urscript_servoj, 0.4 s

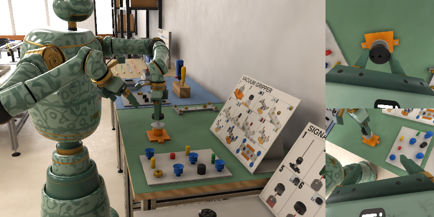R joints 18 75 6 136 126 -87 -169, 381 -252 240, 31 57 -76, 87 -49 0, 110. L joints 99 11 -101 94 -118 95 -122, 447 0 105, 0 0 -100, -8 100 0, 55. Torso joints 323. Base. Camera 726 -1227 555, -19 93 -32, 98 21 0
servoj([0.3174, 1.3039, 0.0967, 2.3684, 2.1985, -1.5108, -2.9414]) # right
rq_move(0) # right
servoj([1.7357, 0.2005, -1.7632, 1.6419, -2.0565, 1.6582, -2.1244]) # left
rq_move(128) # left
set_torso([0.323])
set_base([0.000, 0.000, 0.0000])

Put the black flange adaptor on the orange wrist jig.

servoj([0.3159, 1.3027, 0.0965, 2.3683, 2.1973, -1.5108, -2.9420]) # right
servoj([1.7117, 0.1993, -1.7671, 1.6374, -2.0767, 1.6489, -2.1189]) # left
rq_move(151) # left
set_base([0.000, 0.000, -0.0006])
